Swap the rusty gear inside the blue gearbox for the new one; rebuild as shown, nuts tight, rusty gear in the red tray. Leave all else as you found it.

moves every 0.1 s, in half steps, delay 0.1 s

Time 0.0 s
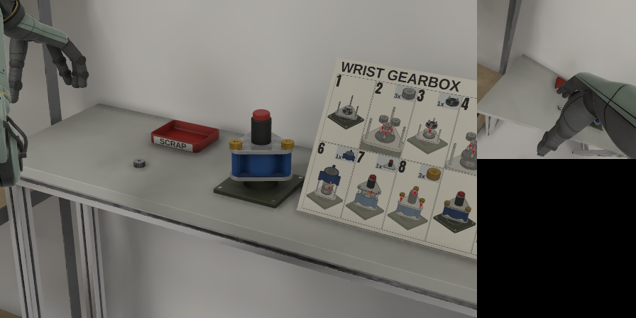C524 R400626625500600500567500575115t519487648i527625649m505626650r484626645e399625536

hold
R500494500
R500480500e500482500
R500464500e500464500
R500458500e500458500
R499460498e500460500
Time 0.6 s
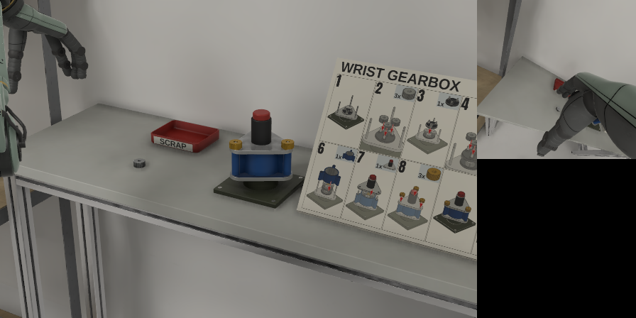C524 R400619625500600500567500575115t519487648i527625649m505626650r484626645e399618536

R500470500e502466496
R500486500e502482496
hold
hold
hold
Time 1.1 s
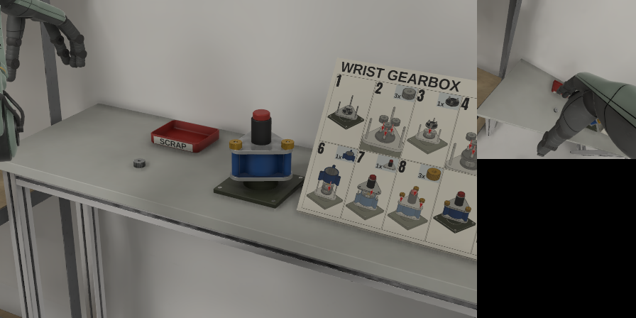C524 R400615625500600500567500575115t519487648i527625649m505626650r484626645e399614536

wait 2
Ri499500500m500494500r500499500
Ri496500500m500466495r500479501
Ri494500500m501437471r500444487
Ri494500499m502439450r502426452
Rm503463448r503448440
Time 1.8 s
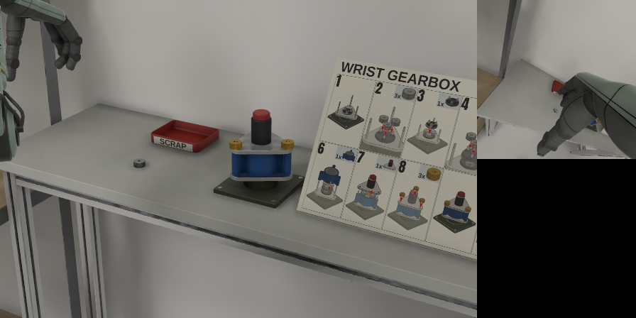C524 R400615624500600500567500575088t519487648i522624649m506565623r484569631e399614536

Rm502488467r503478453
Rr501497480
Rr500499492
R503500501t500501501i499500500r500500495
R519500497500502500500t500504501i499497500
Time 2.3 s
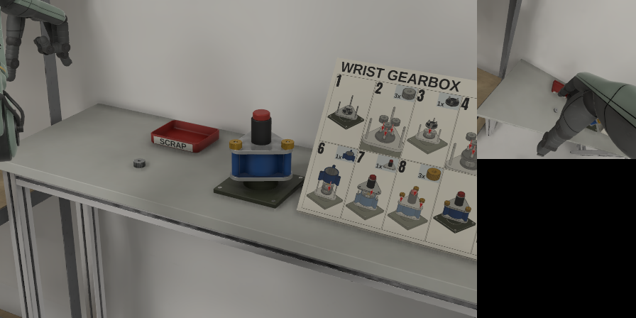C524 R401615625500600500567500575080t519487647i520619650m508553590r487548581e399614536

R542500494499504498500t500508501i499494500
R571500491499506498500t500511501i500491500
R593500488498510497500t500510501i500490500
R604500486496512498500i500490499
R606502486496512498500t500505499i500490500
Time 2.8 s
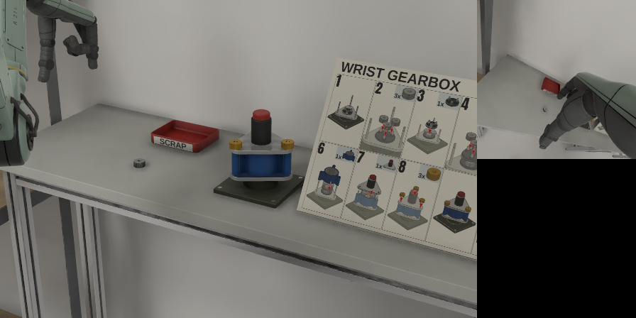C524 R424615621501600498573501569058t520501650i519604650m508553590r487548580e407615535

R606502486497510495500t500503498i500490500
R608500485497510495500t500506499i500490500
R609500487498512497500t500508500i500489500
R609502487498512497500t500510500i500489500
R608502485497512495500t500511500i501489500
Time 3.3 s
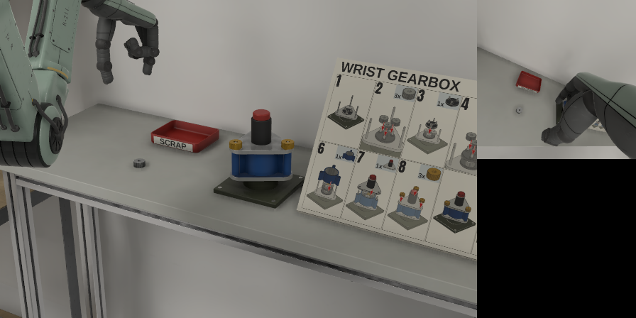C524 R451616618503600495579501562043t520510649i519590650m508553590r487548580e418615535

R606500486497510495500t500511500i500494500
R608500488497510495500t500511500i501494500
R608500485498512497500t500511500i500496500
R608500485498512497500t500511500i500497500
R609500487497512495500t500503499i500494499m500500499r500500499
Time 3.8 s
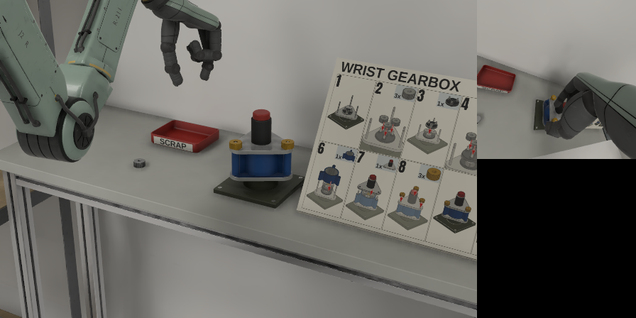C524 R485616613505599490586501552020t520528649i520581650m508553590r487548580e430612537

R608500488497510495500t501516496i502482495m500500497r500501497
R605500487498510497500t500501500i500501500m500499500r500501500
R596500488498510497500t500504500i500499500m500500501
R581500491498508497500t499496502i498511503
R558500492499506496500i499505501
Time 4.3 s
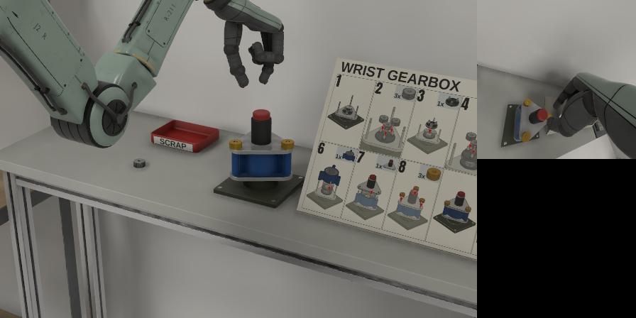C524 R509616610505599487589501545013t520533648i521577649m508552590r487549580e442606540

R535500495499504496500
R516500499t500499500
hold
hold
R498500501500500500500
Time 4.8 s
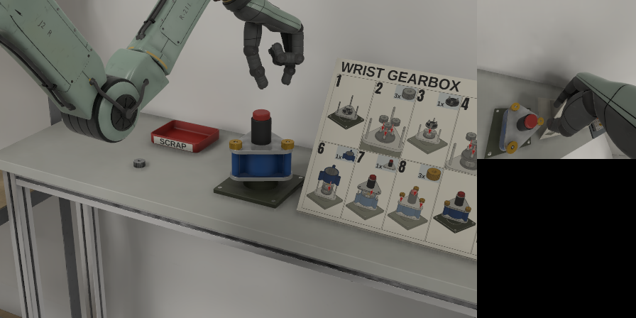C524 R515616609507599486590500543016t519531649i520581650m508553590r487549580e444605540

R498502504
R492516520495500496500
R485534539489500491500
R480560552485500488500
R479582555485500488500
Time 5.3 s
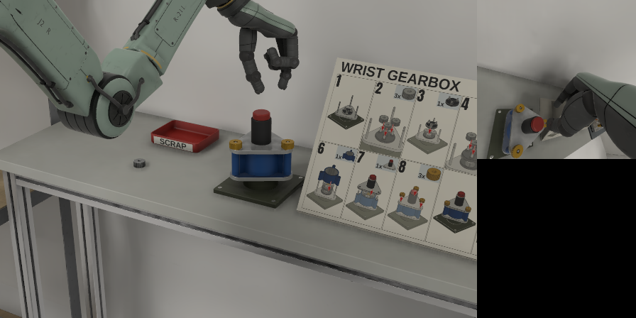C524 R511627618512597477590499543017t519531649i520581650m508553590r487549580e441604544

R487588535490500492500
R496582512
R500566500502500499500
R499546498
R497526499
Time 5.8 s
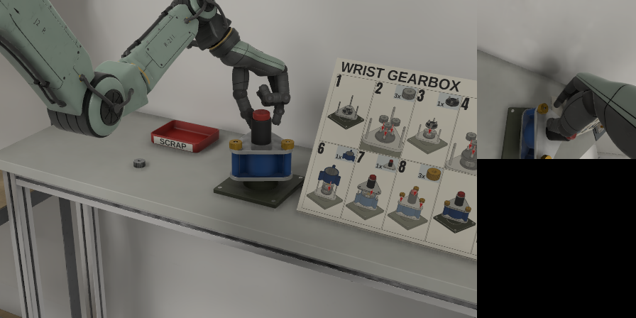C524 R510645620515596474590498543017t519531649i520581650m508553590r487549580e438606544

hold
hold
hold
R481502501
R463502503
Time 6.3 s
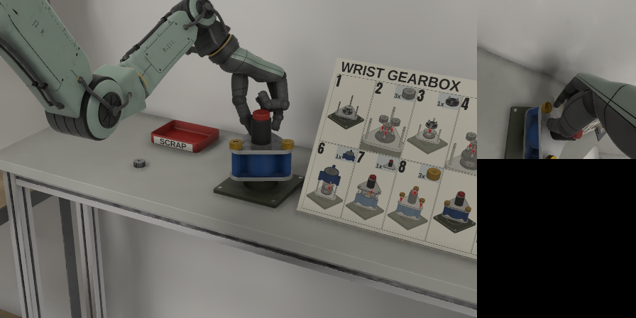C524 R509645621515596475590497543016t519532648i520581650m508553590r487549580e437606543

R473500511
R492500517
R496502522i501495499
R488502522i501493499
R482500517i501492498
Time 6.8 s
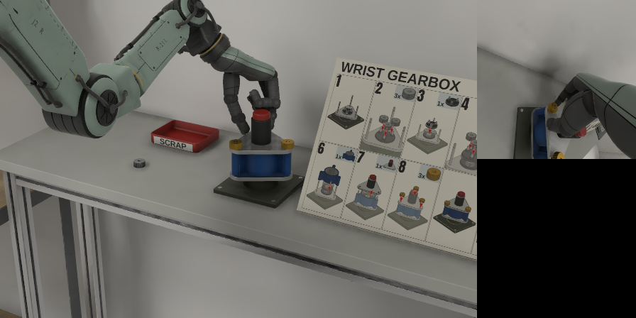C524 R505645624515596475591497542019t519531649i519587651m508553590r487549580e436605545

R483498514i501490498
R497500521i502488498
R516500530i502487498
R533498521
R541498506i499502500
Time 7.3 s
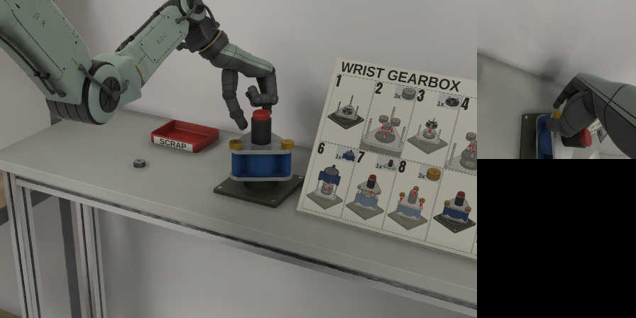C524 R507645630515596474590498543014t519531649i521575649m508553590r487549580e438601551

R525500490i499505501
R507498481i499505501
R505500475t497503500
R510500476t496504499i500502500
R520502479t495505499
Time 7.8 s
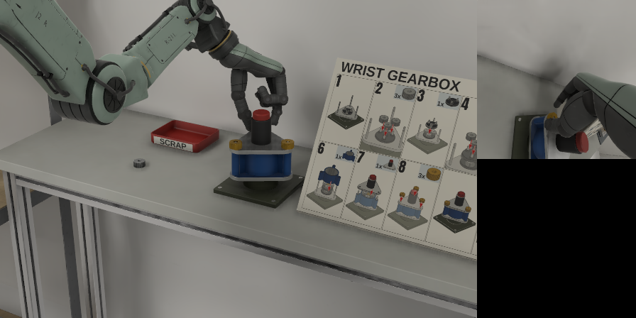C524 R510645627515596475590497543021t523527650i520580650m508553590r487549580e439602548

R522504483t495507498
R508504473499500498500t493510498
R484502470t496511498
R463502481t500505500
R457500497t502499501
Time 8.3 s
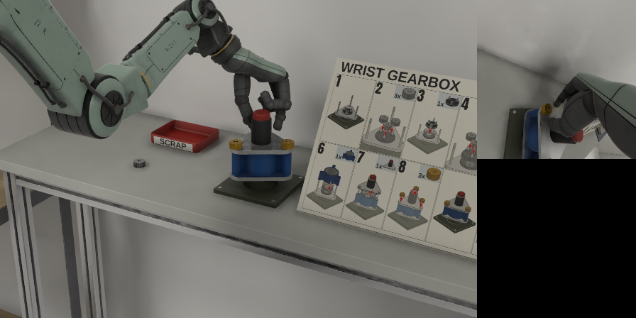C524 R508645621515596475590497543013t517535648i520581650m508553590r487549580e437607543

R474500508t503497501
R492500517
R496502522t502497500i501494500
R490502524i501493500
R482500520t500499500i501492499
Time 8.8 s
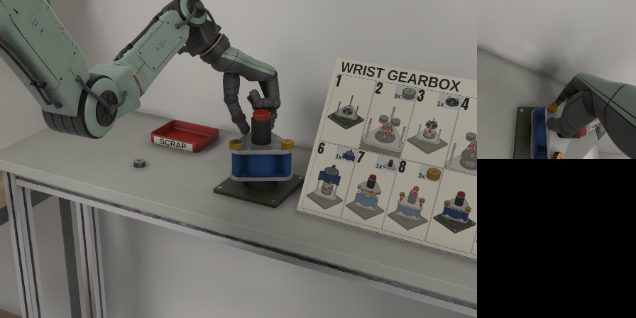C524 R506645624515596475591497542019t520531649i519587651m508553590r487549580e435605545

R480500513i502490498
R499500520i502488498
R519500528i501488498
R535498520i500493499
R539500505i499502500
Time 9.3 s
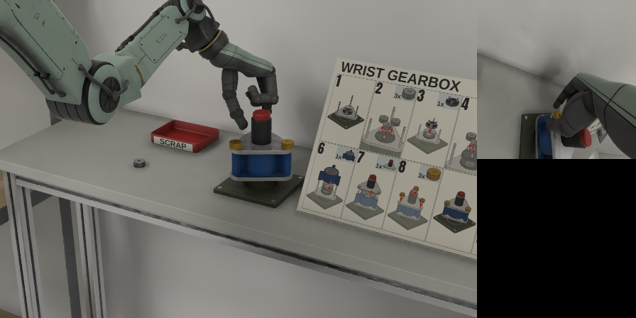C524 R509645630515595474590497543014t520531649i521575649m508553590r487549580e438601550

R525500490i499505501
R507498481
R504500478t497504500
R510502476
R520502479t495505499i500501500
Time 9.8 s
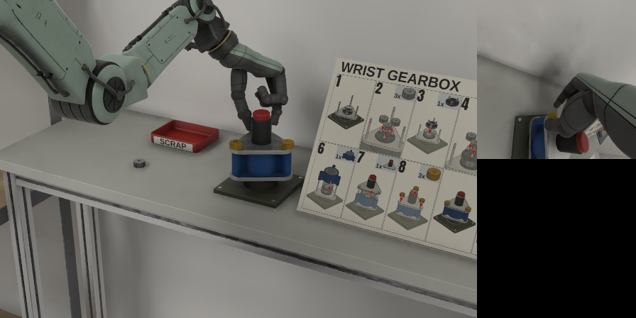C524 R511644626515596475590497543021t523526650i520580650m508553590r487549580e439602548

R521504481t494507498
R508506473t493510498
R486504468t496511498
R465500480t500505499
R454500497t501501500
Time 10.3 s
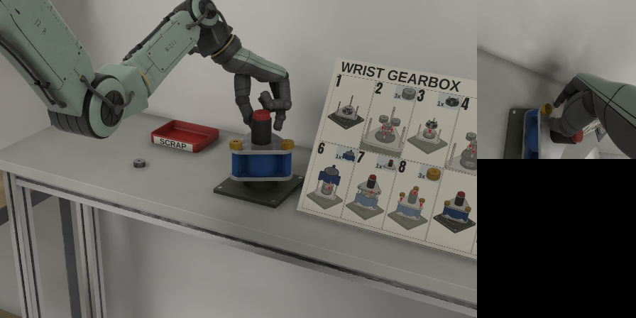C524 R508645621515596475590497543012t517536648i520581650m508553590r487549580e437607543

R472500509t502497501
R493500519t502496501
R495500525i501494499
R490500524
R481500518t501499500i501492499
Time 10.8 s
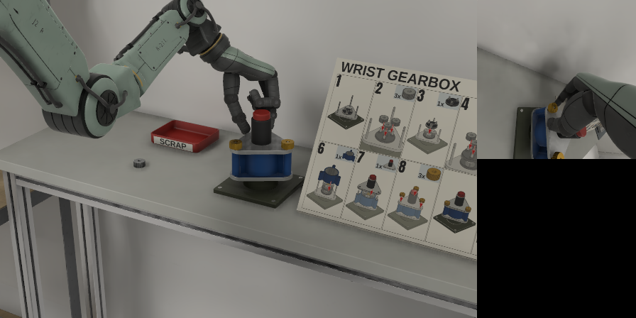C524 R505645625515596475591497542019t519532649i519587651m508553590r487549580e435605545

R480500513
R499500520i501489498
R519500528i502487498
R535500520i501492498
R541500506i500501500
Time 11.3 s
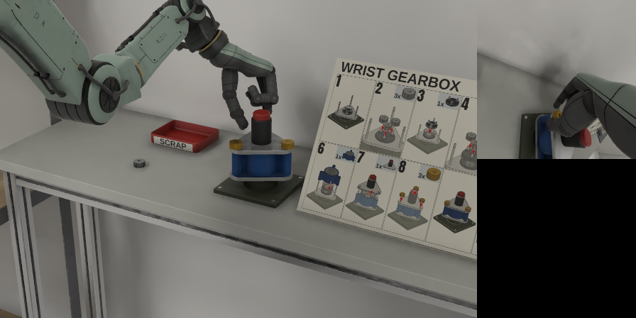C524 R507645630515595474590497543013t519532649i521575649m508553590r487549580e438601550

R525500490i499505501
R507498481
R503500476
R510500476t495504499
R520502479i500501500
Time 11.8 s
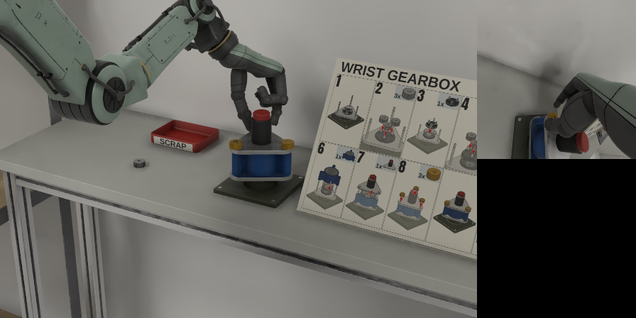C524 R510645627515596475590497543020t523527649i520580650m508553590r487549580e439602548

R522502483t494507499
R508504473t493510499
R489504469t496511498
R484502480t500505499
Rt502500500
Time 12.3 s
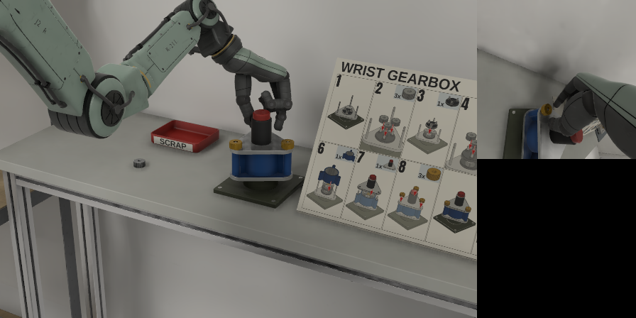C524 R511645621515596475590497543011t518537647i520581650m508553590r487549580e438606543

Rt501496501
Rt501495501
R497500499
R478500500t502496501
R463500503
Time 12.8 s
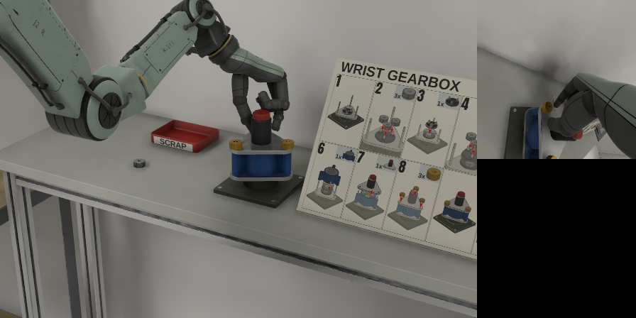C524 R509645621515596475590497543015t518532648i520581650m508553590r487549580e436607543

R475500510t502497501
R492502517
R494502523i501494499
R490500524t500501500i501493499
R483500518i501492499
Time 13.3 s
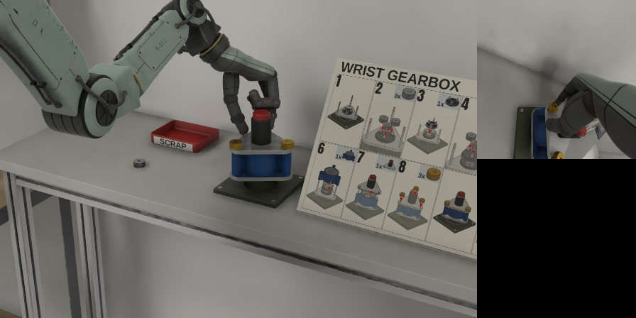C524 R505645624515596475591497542021t520530649i519587651m508553590r487549580e435605545

R483500514t499502499i501490498
R497500521i501489498
R517500529i502488498
R533498521i501492499
R541500506i500502500
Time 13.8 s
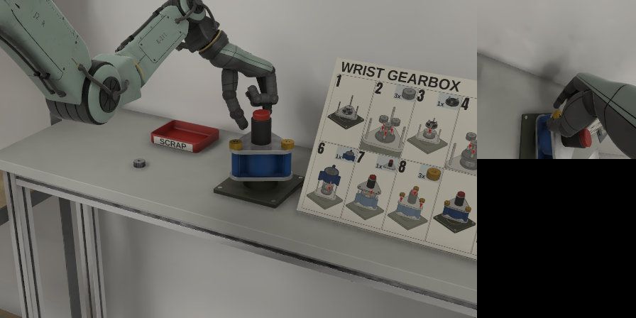C524 R508645630515595474590497543013t519532648i521575649m508553590r487549580e438601551

R525500490i499505501
R507498481
R505500475t497503500
R510500476
R520502479t495504499
